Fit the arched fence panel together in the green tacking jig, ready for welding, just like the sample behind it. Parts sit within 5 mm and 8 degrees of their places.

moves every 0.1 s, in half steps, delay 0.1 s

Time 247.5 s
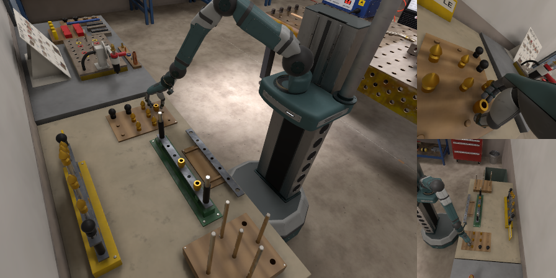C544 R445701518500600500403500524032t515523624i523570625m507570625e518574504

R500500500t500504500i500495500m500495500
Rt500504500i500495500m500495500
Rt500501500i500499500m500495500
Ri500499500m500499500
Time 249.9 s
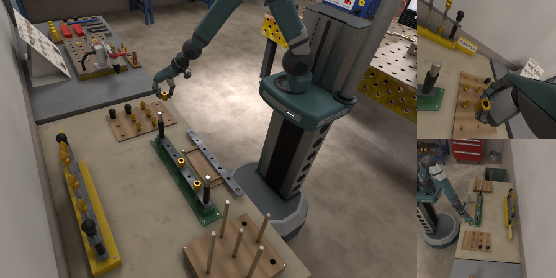C544 R462662485500600500400500502022t515527625i524565625m506563625e549541486

R527460398498478499500
R525462397498478499500
R517472395498478499500
R507486396500478500500
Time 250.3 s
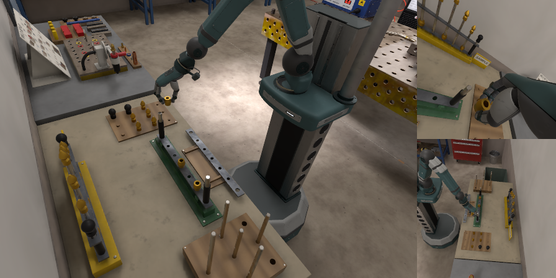C544 R467654465500600500401500486022t515527625i524565625m506563625e556538481

R502514405500480500500
R500544418500484500500
R500574443498488499500
R501594464
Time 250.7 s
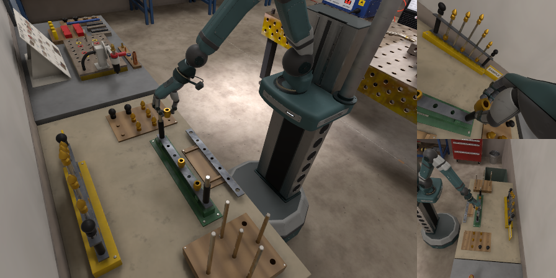C544 R468659448500600500404500472022t515527625i524565625m506563625e549542475

R502604483
R502602492499498502500
R502584496
R501560498
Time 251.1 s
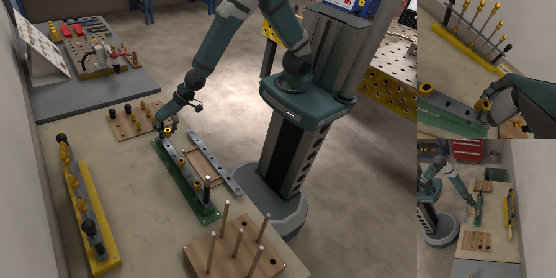C544 R468680445500600500405500470022t515527625i524565625m506563625e536553469

R500532500
hold
hold
hold
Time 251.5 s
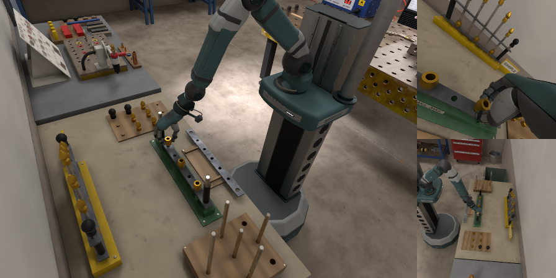C544 R468686444500600500405500470022t515527625i524565625m506563625e533555469

R500504500
R499510502503498499500
R499512502503496499500
R499512502
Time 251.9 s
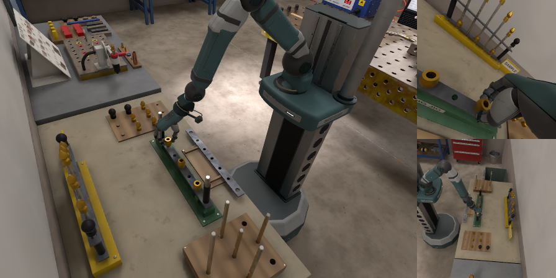C544 R468688445500600501405500469022t515527625i524565625m506563625e532557468

R500510500
R500506500
hold
Rt500510498
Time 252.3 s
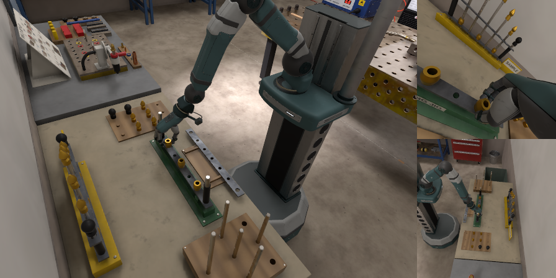C544 R468689445500600501405500469022t515527625i524565625m506563625e531558468

hold
hold
R500500500t501505499i499497499m500498499
Rt501500500i500500501m500499500
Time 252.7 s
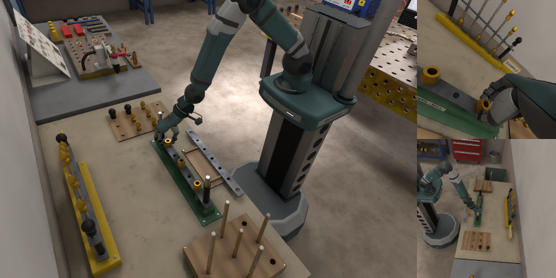C544 R468690445500600501405500469022t514527625i524565625m506563625e531558468

Rt501498500i500502500m500502500
Rt500496500i500504500m500504500
Rt500490499i500511499m500513499
Rt500488500i500513500m500515500
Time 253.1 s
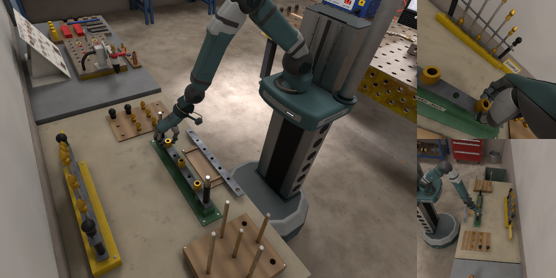C544 R468689445500600501405500469031t515522625i524569625m506568625e531558468

Rt500492500i500509500m500511500
Rt500497500m500504500
hold
hold
R500488500
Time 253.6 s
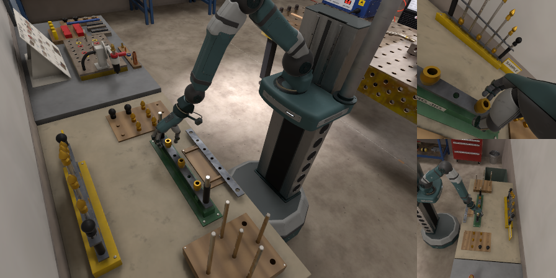C544 R468690445500600501405500469048t515515624i524578626m506578625e531558468

R500468500
R510448499500498500500
R524436497
R548448492500496500500
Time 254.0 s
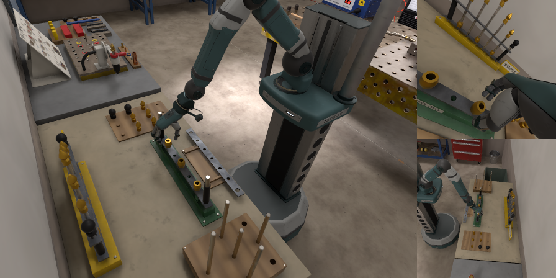C544 R470680444500600501405500468048t515515624i524578626m506578625e538551470

R570476489500492500500
R584508485501490498500
R589530483501488498500
R592544482500488500500
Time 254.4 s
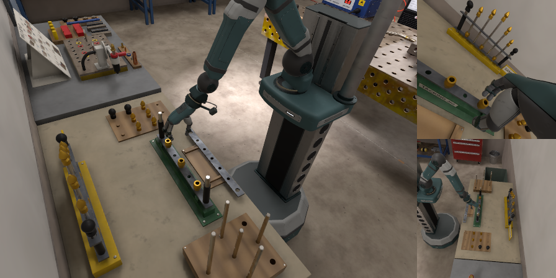C544 R484678442500600501407500463048t515515624i524578626m506578625e545546468

R592552482498488499500
R590554481498486499500
R586558481500486500500
R572554485500488500500
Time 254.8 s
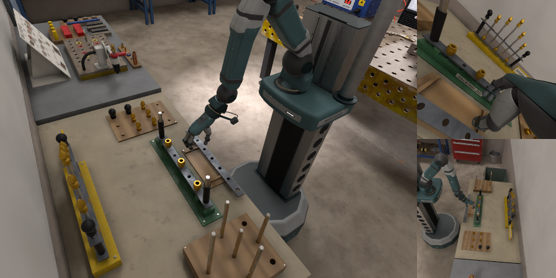C544 R503689439499600501411500454048t515515624i524578626m506578625e541551461

R554544489499490497500
R534528492
R516514495500498500500
hold
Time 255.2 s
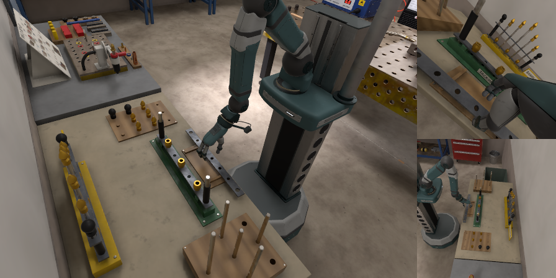C544 R513697437500600501414500449048t515515624i524578626m506578625e537557455

R501500498500500500500
hold
hold
R500508500t500506500i500495500m500495500
R498516499
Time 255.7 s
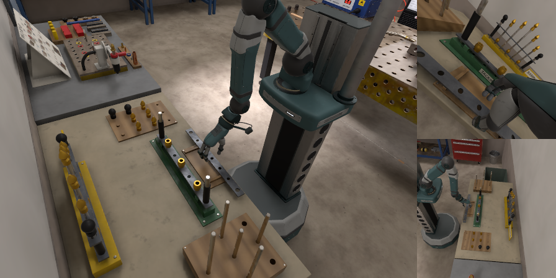C544 R513698437500600501414500448048t515515624i524578626m506578625e537557455

R498520499t500506500i500495500m500495500
R500520500t500504500i500495500m500495500
R500512500t500504500i500495500m500495500
R500504500t500504500i500494500m500495500
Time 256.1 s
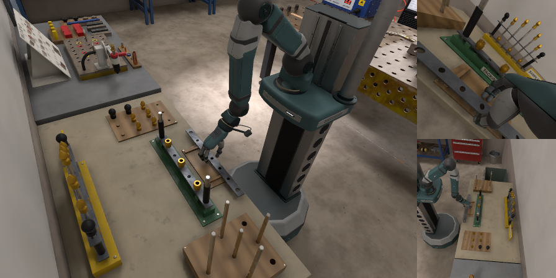C544 R513702437500600501414500448033t515522624i524571626m506571625e534561453

Rt500504500i500494500m500495500
Rt500504500i500494500m500495500
Rt500504500i500499500m501500500
Rt500506499i499496499m500498499
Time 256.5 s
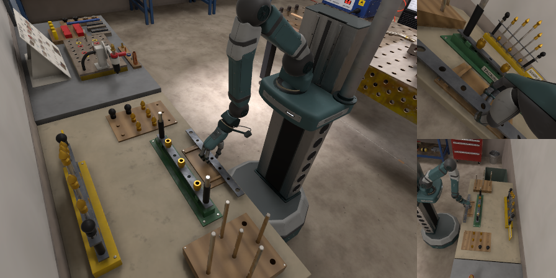C544 R513702437500600501414500448027t515525625i524567626m507568626e534561453

Rt501516495i499491497m500493497
Rt502526491i498485495m499487495
Rt503527490i498484495m499486494
Rt503527490i498484495m499486494
Rm499486495
R500498500
R496490498
R493478496
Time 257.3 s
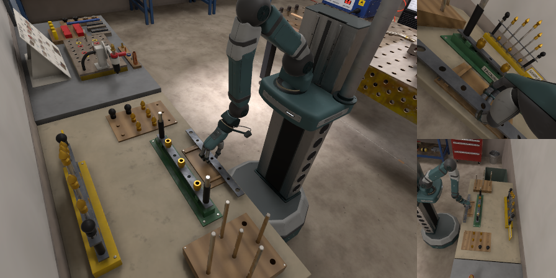C544 R513702437500600501414500448024t515527624i524566625m506566625e534561453

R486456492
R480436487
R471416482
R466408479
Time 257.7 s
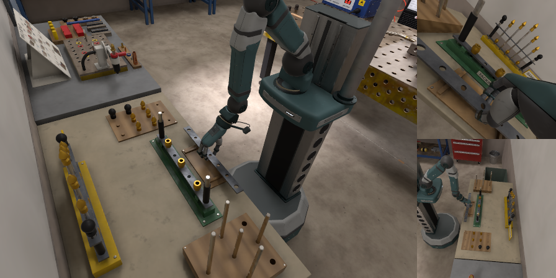C544 R508690434500600501414500448024t515527624i524566625m506566625e544550459

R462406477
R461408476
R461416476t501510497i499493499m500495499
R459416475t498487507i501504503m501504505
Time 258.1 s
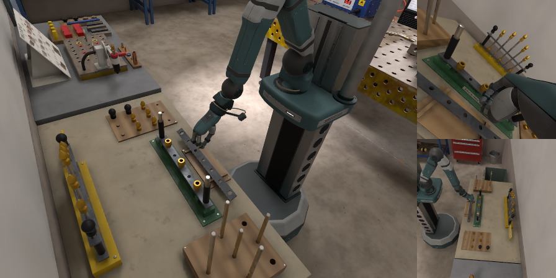C544 R501672430500600501414500448000t517547617i523555622m505554620e558539467

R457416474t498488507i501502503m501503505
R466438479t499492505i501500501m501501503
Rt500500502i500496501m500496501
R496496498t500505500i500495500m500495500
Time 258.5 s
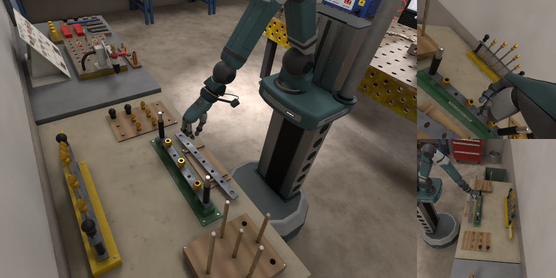C544 R494658425500600501414500448004t515537624i524557625m507556625e564537471

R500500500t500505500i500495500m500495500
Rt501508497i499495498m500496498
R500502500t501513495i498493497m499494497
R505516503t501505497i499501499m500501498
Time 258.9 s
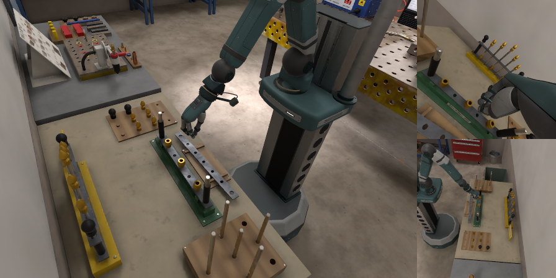C544 R494658425500600501414500448000t515542624i524551625m507551625e564537471

R514534508502498501500t500487501i501514501m500515501
R521560512502496501500t500475502i502521502m501526501
R526578515502496501500t500473502i500518501m500522501
R527592517504496502500i499516500m500515500
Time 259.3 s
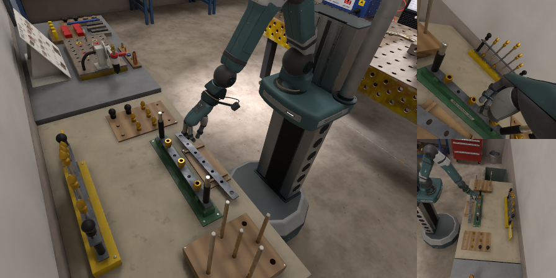C544 R497667427499600502415500447024t515528625i525566626m507569626e557540467

R525594516504494502500t500491499i499509499
R526596515504494502500
R525594514503494504500
R519578511
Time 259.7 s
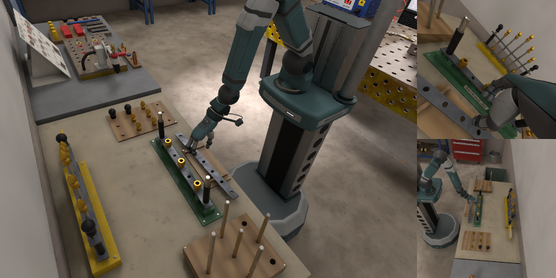C544 R502687430498600504417500443047t515516624i524578625m507578625e543551458

R514556508502498501500
R507530504
R504512502
hold
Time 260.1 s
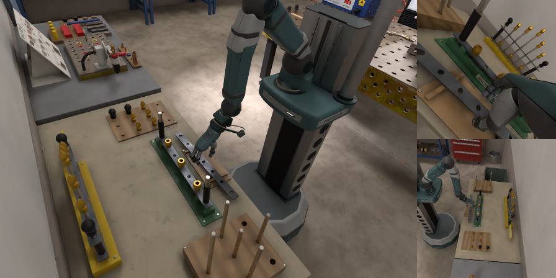C544 R505698432497600505418500442048t515515624i524578625m507578625e537557455

hold
hold
R500508500t500505500i500495500m500495500
R498516499
R498520499t500505500i500495500m500495500
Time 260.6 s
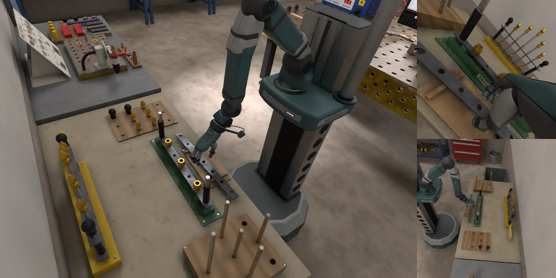C544 R505699432497600505418500442042t515518624i524575625m507575625e536559454

R498518499t500504500i500495500m500495500
R500512500t500503500i500495500m500495500
Rt500503500i500495500m500495500
Rt500503500i500495500m500495500
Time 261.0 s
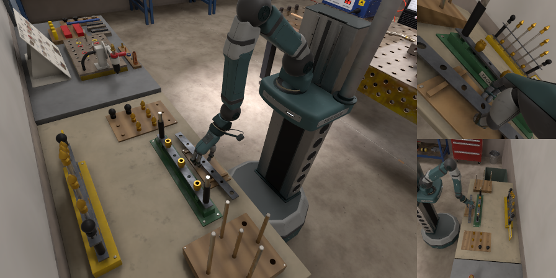C544 R504702431497600505418500442033t515522624i524570625m507570625e534561453

Rt500504500i500495500m500495500
Ri500499500m500499500
Rt500504500
Rt500509498i499494498m499494498
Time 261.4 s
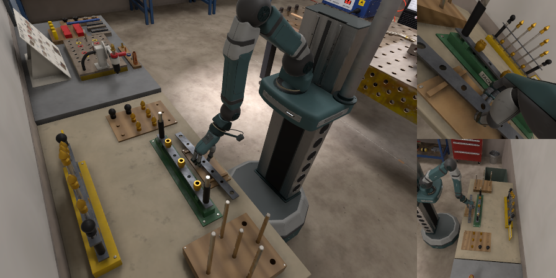C544 R504702431497600505418500442025t515526624i523566625m506566625e534561453

Rt501519495i498488497m499488496
Rt502527491i498483495m499484494
Ri498485495
Rt503527490i498484495m499485494
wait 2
R499498502
R499488502
R500474500
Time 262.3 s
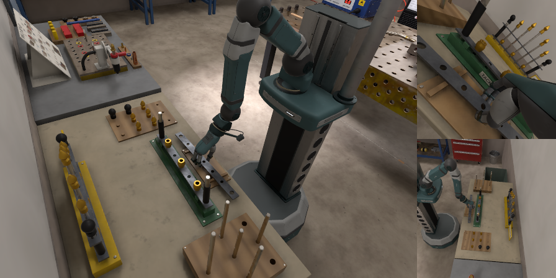C544 R504702432497600505418500442024t515526624i523565625m506565625e534561453

R498450499
R498428499
R498406499
R495398497
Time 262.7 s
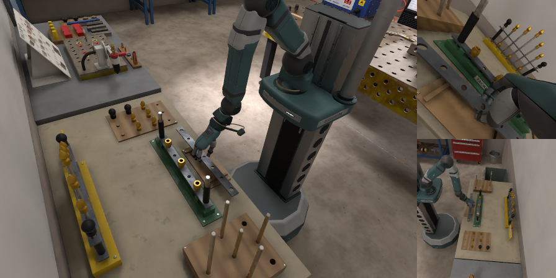C544 R504691431497600505418500442024t516526624i523565625m506565625e545549459

R488396493
R480400487
R469404481t501528490
R461408476
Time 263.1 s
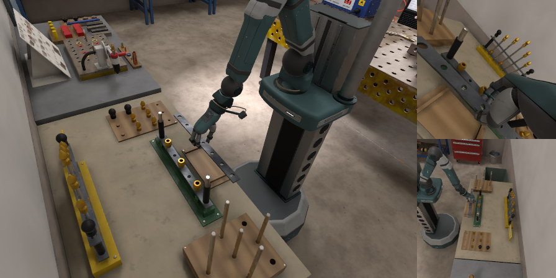C544 R501670429497600505418500442024t516526624i523565625m505565625e561538469

R450414470
R446422466
R448440467
R453462469
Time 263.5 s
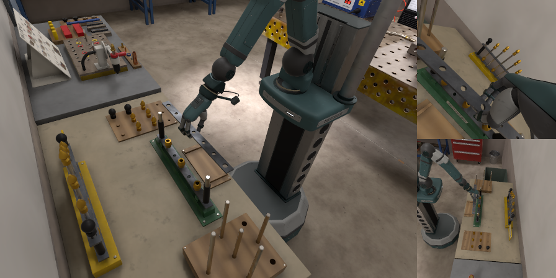C544 R491653423497600505418500442024t515526624i523565625m505565625e565536471

R462492477
R475516484
R486526492
R495522497499500502500
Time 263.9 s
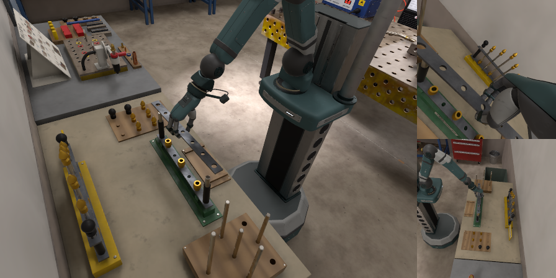C544 R483654419497600505418501442024t515526624i523565625m505565625e560539468

R500510500
R502502501
hold
hold
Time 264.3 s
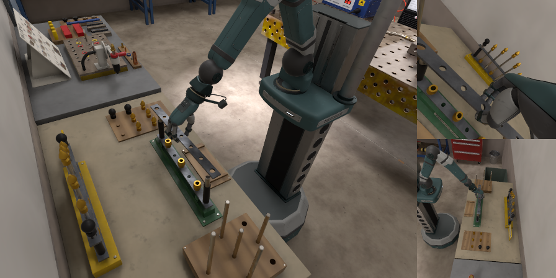C544 R483656419497600505418500442024t515526624i523565625m505565625e559539467

hold
hold
hold
R499494502
